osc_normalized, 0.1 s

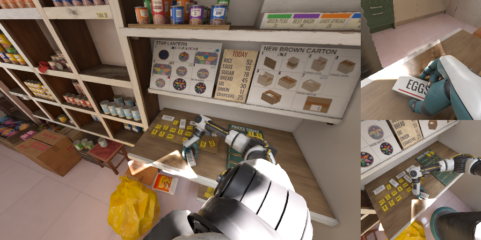R 301 -399 16, -37 29 -88, 57 82 2, 31, tips 15 15 124, 15 78 125, 6 43 74, -10 40 66, -22 39 60. Base. Head -45 40. Camera 50 -66 660, 54 -54 -65, -71 -71 0

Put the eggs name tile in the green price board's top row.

[0.000, 0.000, 0.000, 0.000, 0.000, 0.000, 0.50, 0.001, 0.015, 0.000, 0.000, -0.016, 0.000, 0.000, 0.000, 0.000, 0.000, 0.000, 0.000, 0.000, 0.000, 0.000, 0.000, 0.000, 0.000, 0.000, 0.000]
